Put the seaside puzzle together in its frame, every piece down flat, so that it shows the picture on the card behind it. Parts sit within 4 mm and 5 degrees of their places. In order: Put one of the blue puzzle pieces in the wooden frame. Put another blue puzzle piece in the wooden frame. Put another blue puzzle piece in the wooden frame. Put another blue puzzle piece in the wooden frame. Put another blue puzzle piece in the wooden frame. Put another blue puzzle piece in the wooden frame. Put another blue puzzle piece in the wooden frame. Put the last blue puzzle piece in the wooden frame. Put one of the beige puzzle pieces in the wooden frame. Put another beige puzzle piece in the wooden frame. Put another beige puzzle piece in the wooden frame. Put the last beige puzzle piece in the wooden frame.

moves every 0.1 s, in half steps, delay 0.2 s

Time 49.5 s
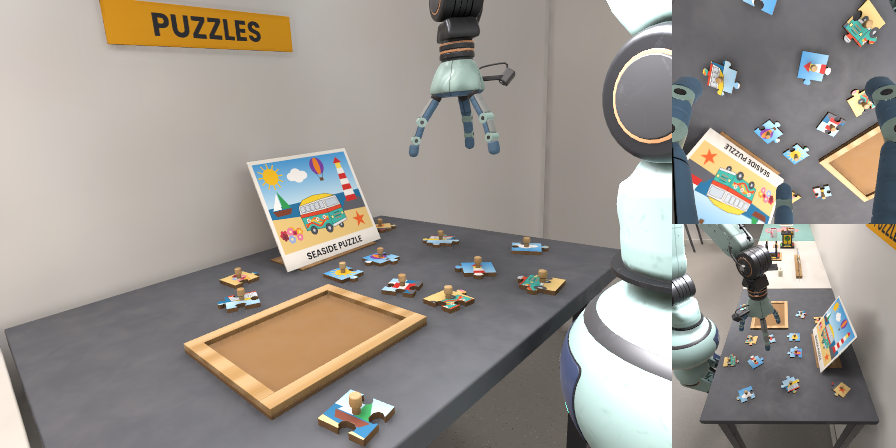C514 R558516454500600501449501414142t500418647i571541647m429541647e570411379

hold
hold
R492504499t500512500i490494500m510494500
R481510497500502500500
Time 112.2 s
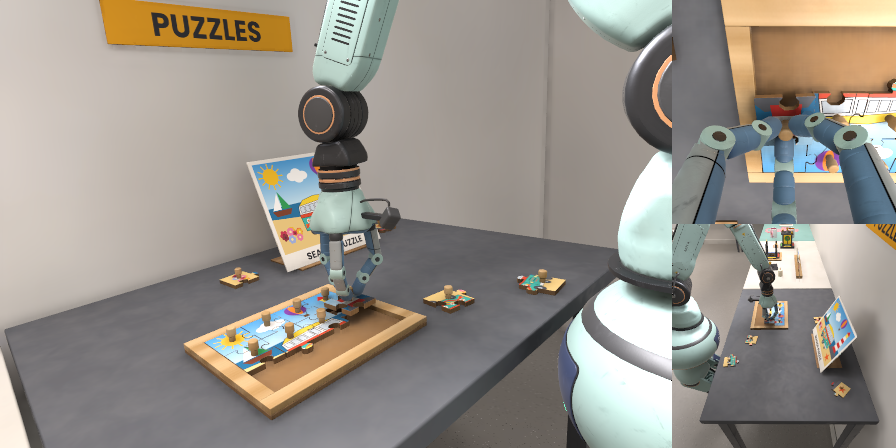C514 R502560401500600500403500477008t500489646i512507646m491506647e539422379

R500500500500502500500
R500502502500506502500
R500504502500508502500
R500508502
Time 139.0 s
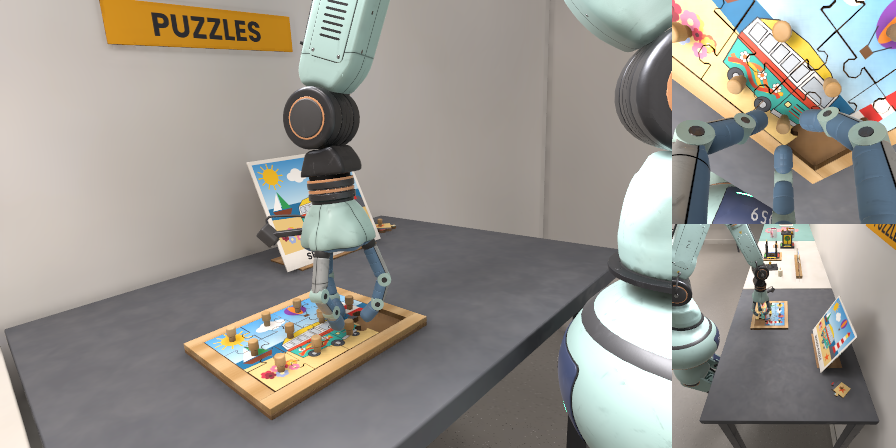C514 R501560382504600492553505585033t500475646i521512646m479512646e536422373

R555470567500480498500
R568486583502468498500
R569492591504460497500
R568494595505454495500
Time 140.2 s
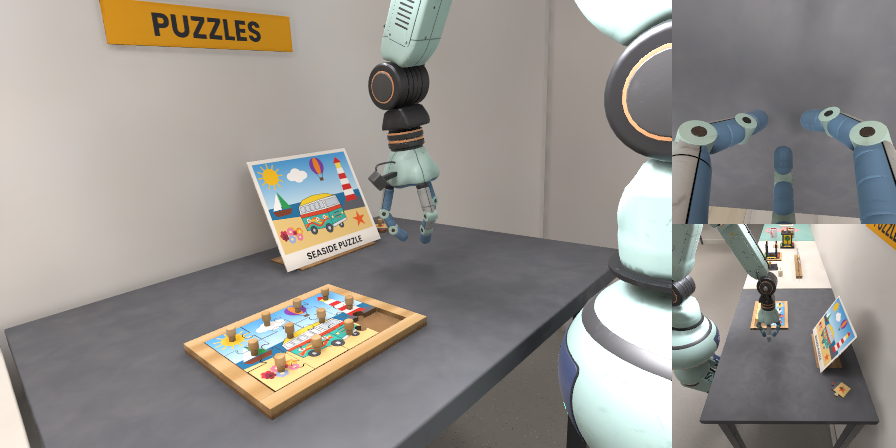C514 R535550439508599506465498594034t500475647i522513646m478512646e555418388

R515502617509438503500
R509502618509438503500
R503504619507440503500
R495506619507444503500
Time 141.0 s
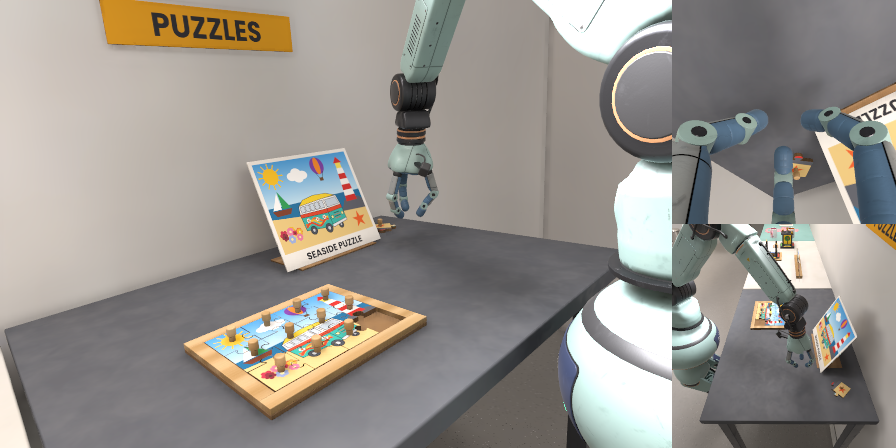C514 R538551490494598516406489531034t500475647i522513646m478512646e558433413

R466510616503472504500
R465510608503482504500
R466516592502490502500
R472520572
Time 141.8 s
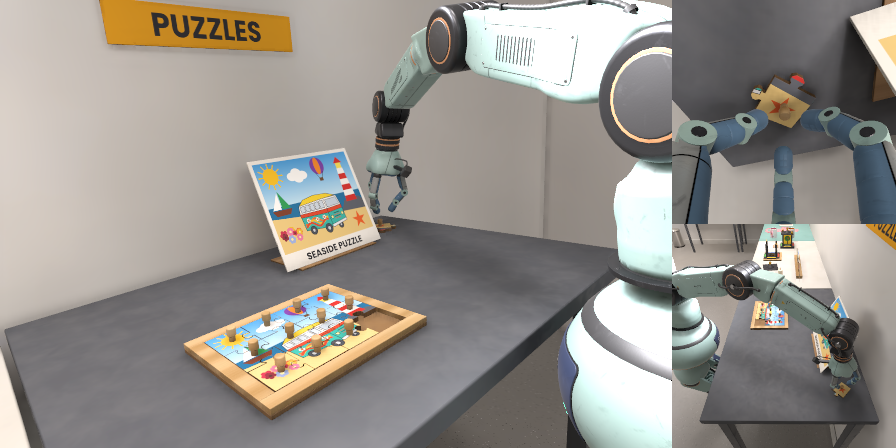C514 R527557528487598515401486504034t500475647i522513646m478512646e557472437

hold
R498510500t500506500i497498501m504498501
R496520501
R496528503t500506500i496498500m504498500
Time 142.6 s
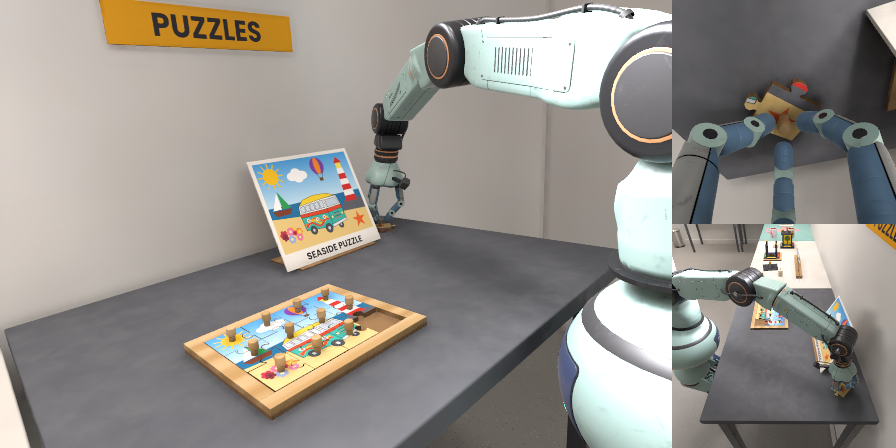C514 R526564529487598516401486504021t500484647i517510647m483509647e557478438

R500502500i495497500m506497500
Ri495497500
R500498500t500504498i496497497m505497497
R500490500t500507496i492495494m509495494
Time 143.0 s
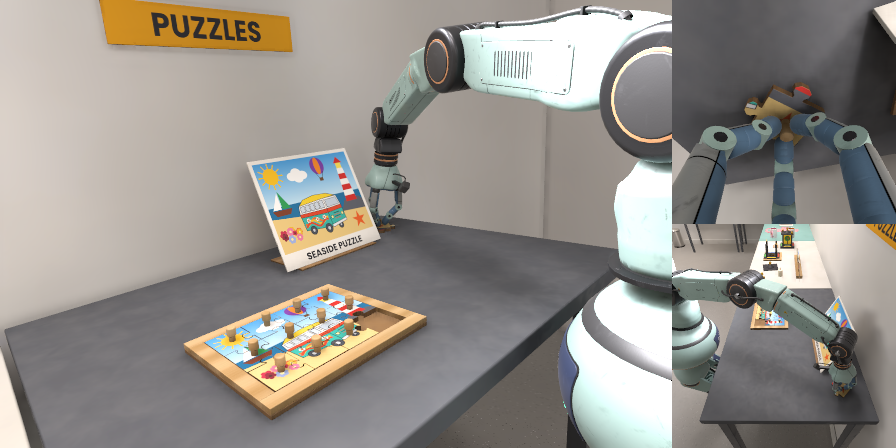C514 R526565529487598516401486504010t500489647i513507648m488507648e557479439

R500478500m508496494
R500458500m508496495
R501440496t500507496i490495494m510495494
R512430475500504500500t500508496i489494494m510494494
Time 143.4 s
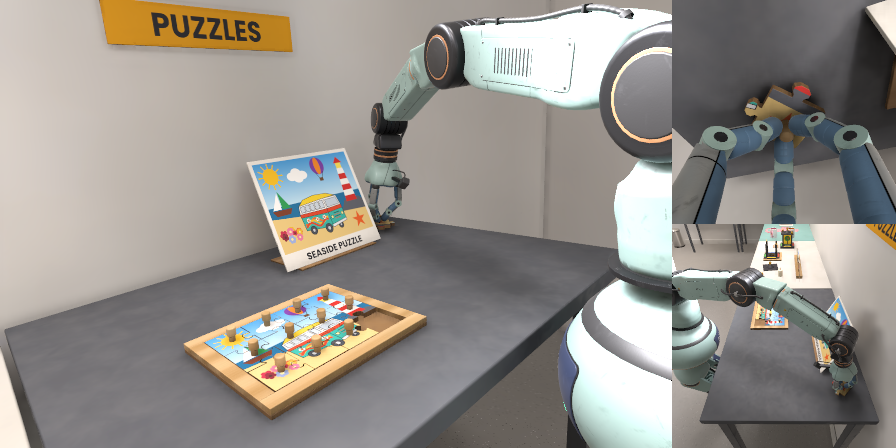C514 R525562529487598516401486504008t500490646i512507646m489506646e557478438

R523434449500512500500
R534454421498526500500
R545478398498538498500
R545490388497546496500
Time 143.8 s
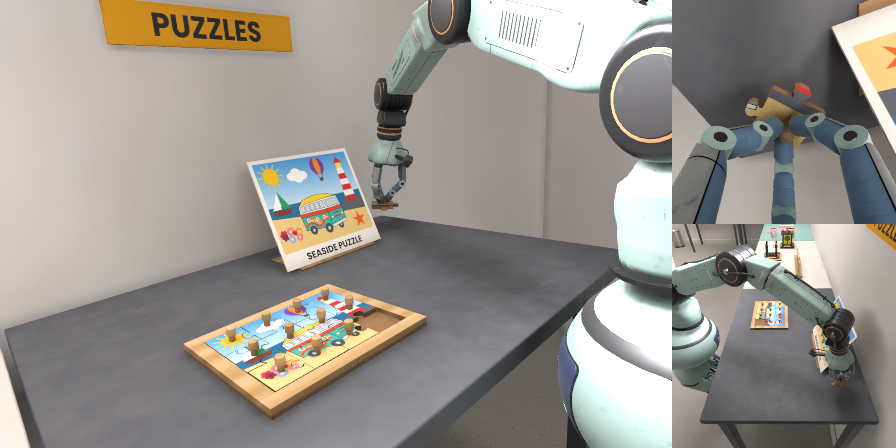C514 R529548522487598517402485510008t500490646i512507646m489506646e558461433

R540492385496554499500
R534494384496560499500
R528496383496564499500
R520496385494568499500
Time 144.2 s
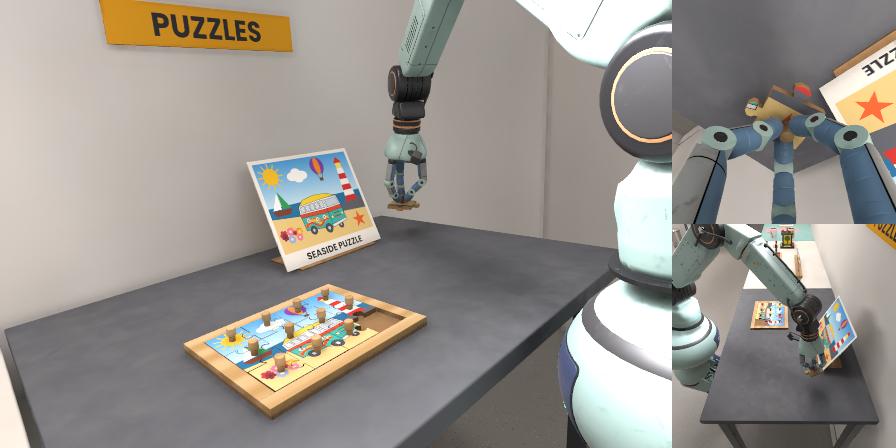C514 R538545498494598519412486546008t500490646i512507646m489506646e559437418

R513498384494570499500
R507498381496572499500
R499498380496574499500
R491500384494574501500
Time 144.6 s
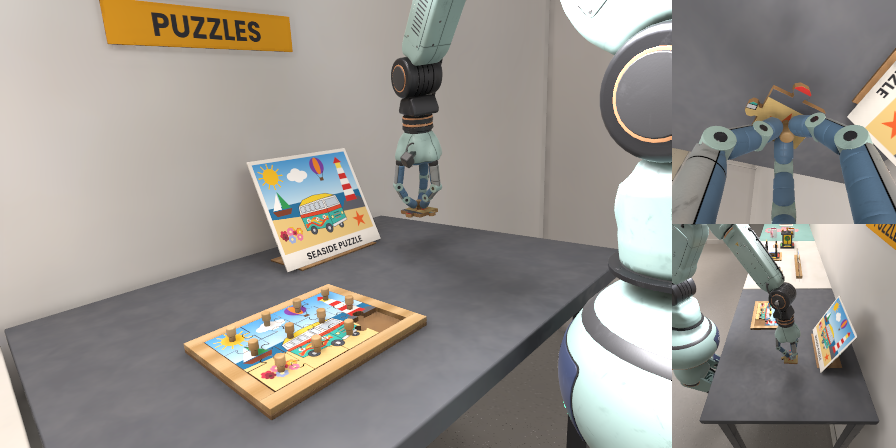C514 R543545472503598517446487583008t500490646i512507646m489506646e560424403

R483502385496574501500
R475502385496574501500
R467504386496570501500
R460506389496568503500
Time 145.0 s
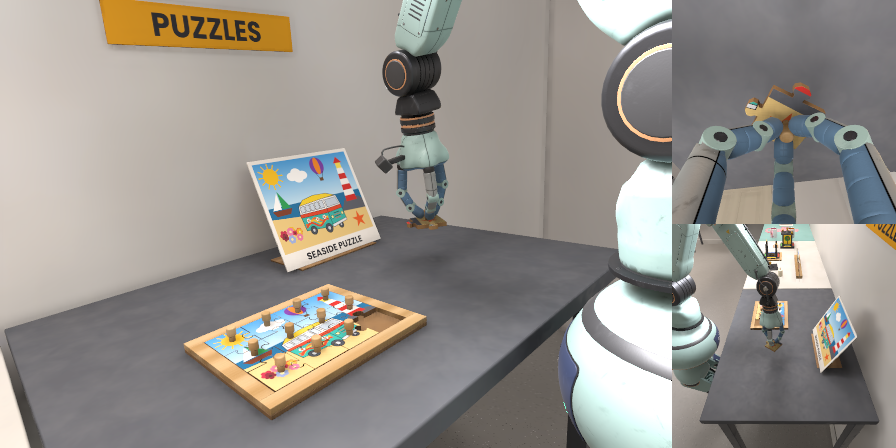C514 R541544447510599512497488599008t500490646i512507646m489506646e559417389

R454506393496564503500
R448506394498558502500
R443506397498554502500
R435508400498548502500
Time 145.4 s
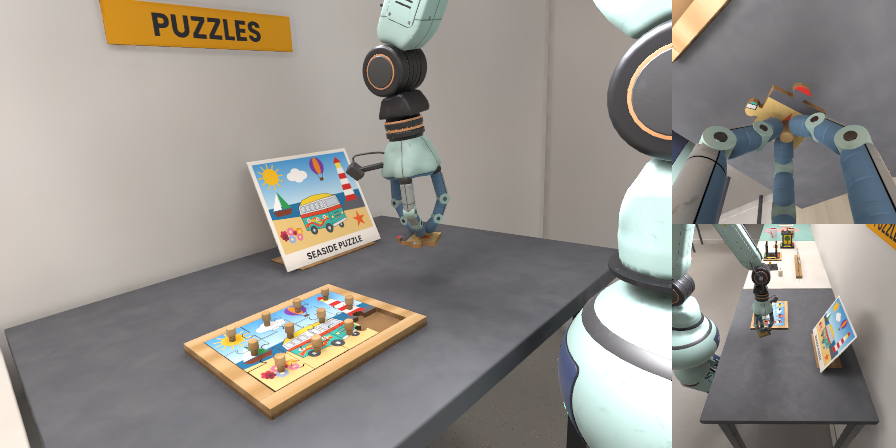C514 R532545422512599505545490589008t500490646i512507646m489506646e557414379

R430510405498540502500
R431518411498524500500
R437528422
R458544449
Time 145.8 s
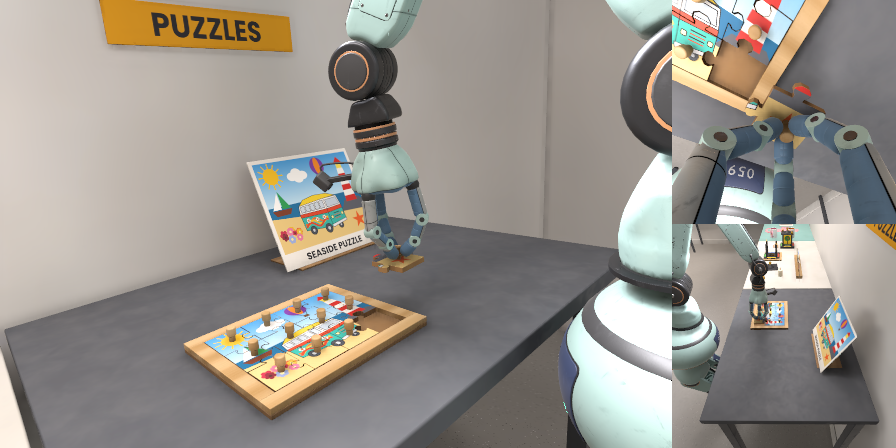C514 R518547401512599501571490570008t500490646i512507646m489506646e553413373

R480554477
R491544496498500502500
R496528501
R500514500
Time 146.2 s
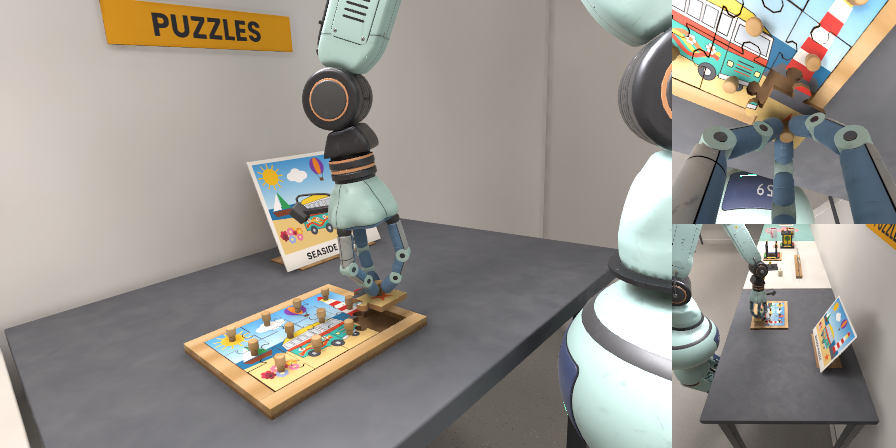C514 R511557391512599500572491569008t500490646i512507646m489506646e543418373

hold
hold
Rm510496494
hold
R498504498500502500500
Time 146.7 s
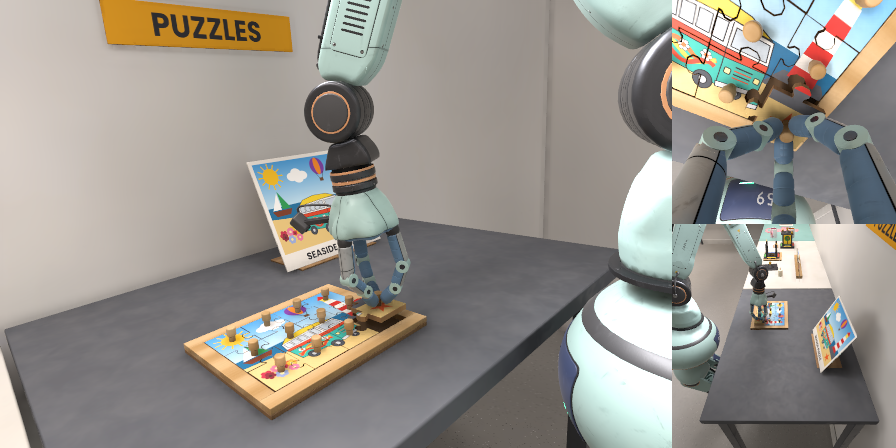C514 R511559391512599500572491568008t500490646i512507646m489506646e540420374

R497508496
R497508496500502500500
R498508498
R498508500
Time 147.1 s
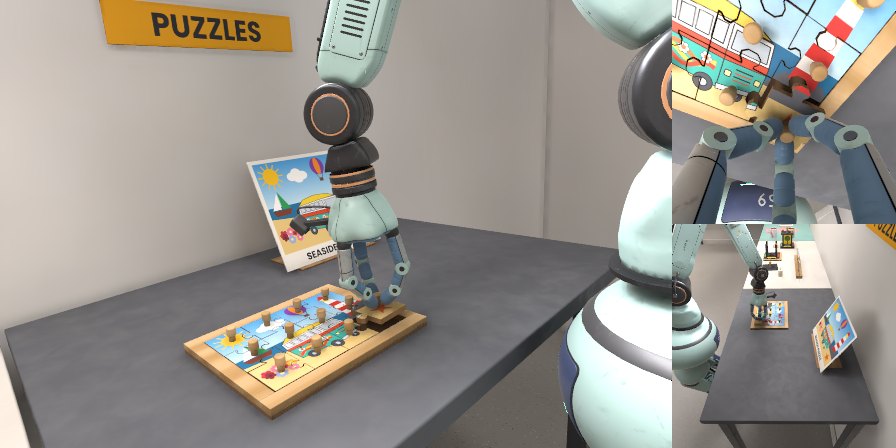C514 R511560391512599500573491568008t500490646i512507646m490506646e539420375

R500510500
R500510500
R500510500
R500510500
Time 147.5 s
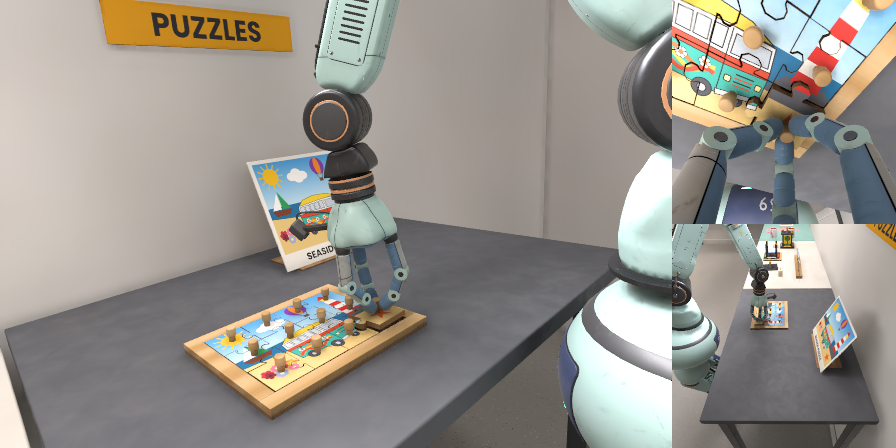C514 R510562391512599500573491567008t500490646i512507646m490506646e538421375

R500508500
hold
hold
hold
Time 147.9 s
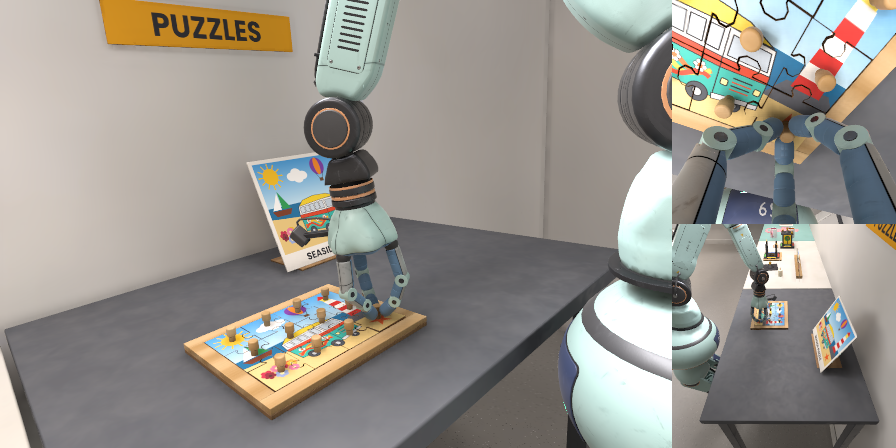C514 R510564391512599500573491567008t500490646i512507646m490506646e536423376

R500502500t500504498i494497497m505497498
Rt500501500i499500500m501500500
Rt500498500i502501500m498501500
R500500500t500496500i504502500m497502500
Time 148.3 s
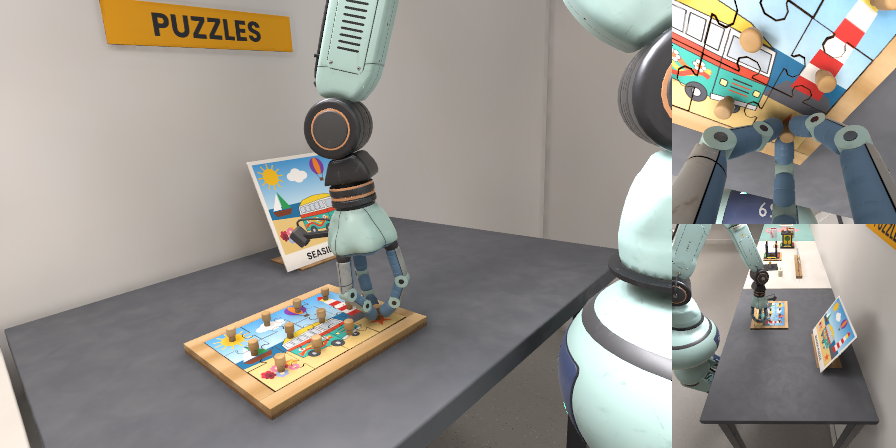C514 R510564391511599500573492567008t500490646i512507646m489506646e536423376

R500496500t500487500i509505500m491505500
R498490500t500476500i520511500m480512500
R500476500t500476500m481511500
R502460500500502500500t500484500
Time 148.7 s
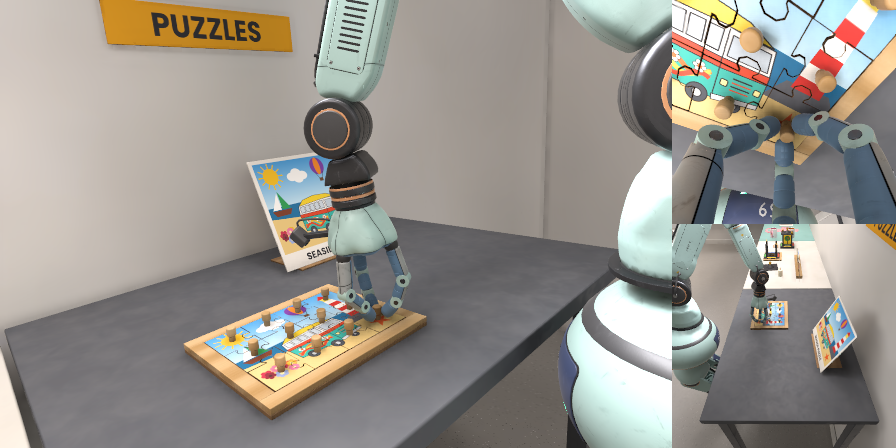C514 R510564391511599500573492567017t500485646i516509646m486508646e536422376

R508442501498512502500
R519428503499524506500i502501500
R542426507502540510500
R561430509504554511500
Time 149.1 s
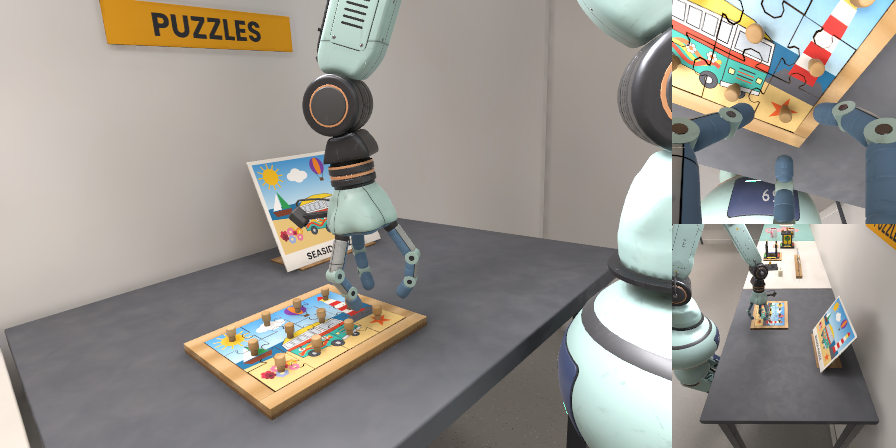C514 R511555391511599499576492565060t500462646i533519646m468519646e543417373

R563442511504550509500
R552454509503538506500
R536470508503524504500
R521482504500512502500
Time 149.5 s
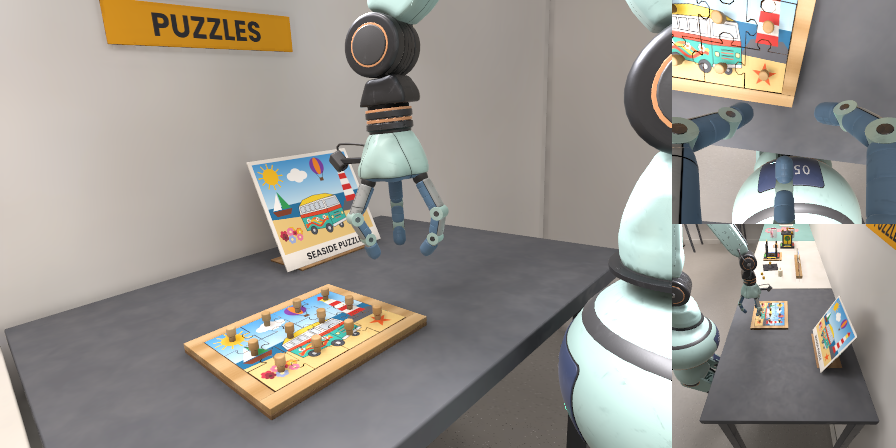C514 R522540393502600499594499535061t500462646i533519646m467519646e564408364

R511492502500506500500
hold
hold
hold
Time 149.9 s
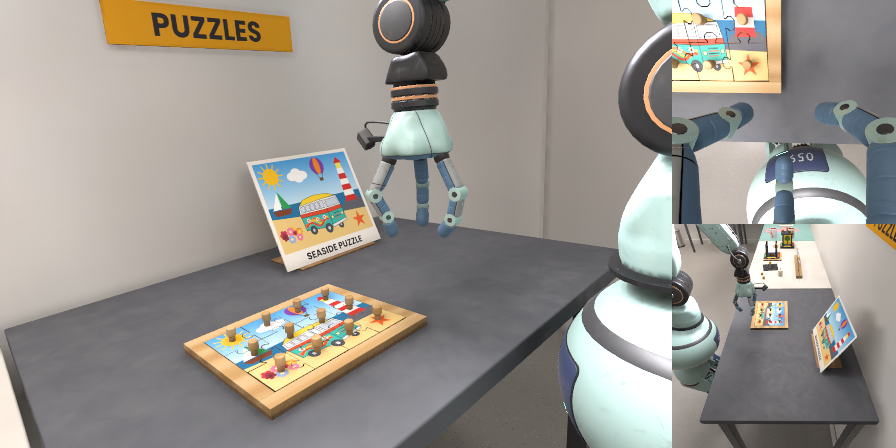C514 R527536394499600500597501523061t500462646i533519646m467519646e572406359

hold
hold
hold
hold
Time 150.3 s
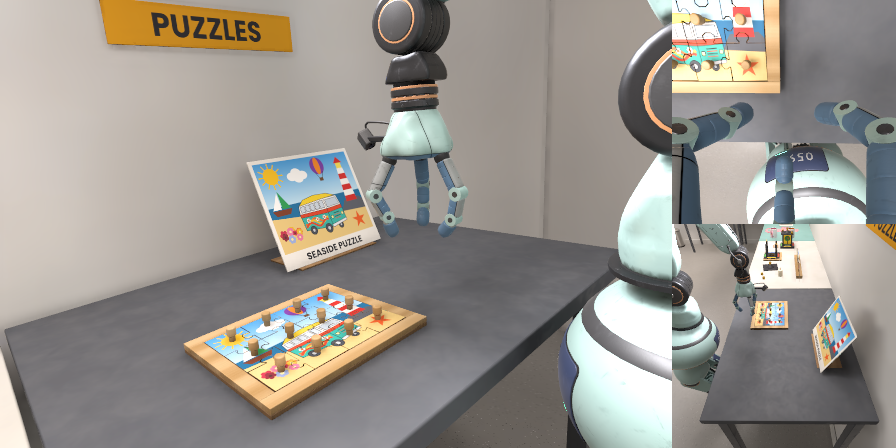C514 R527536394500600500597500523061t500462646i533519646m467519646e572406359

hold
hold
hold
hold
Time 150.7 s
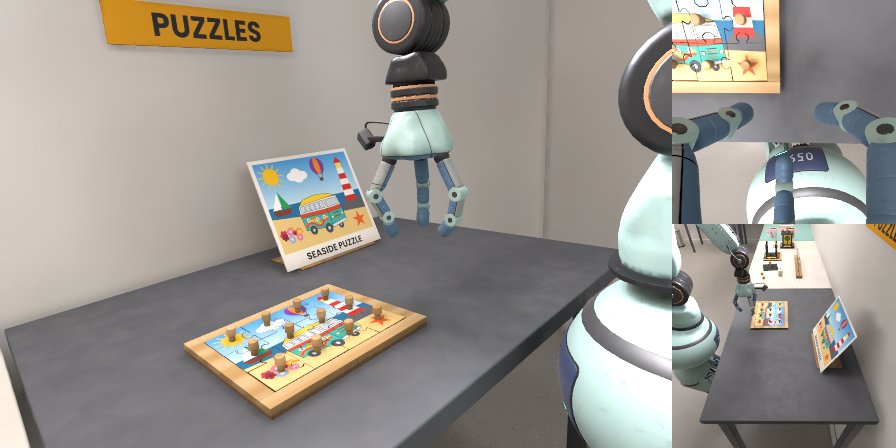C514 R527536394500600500597500523061t500462646i533519646m467519646e572406359

done
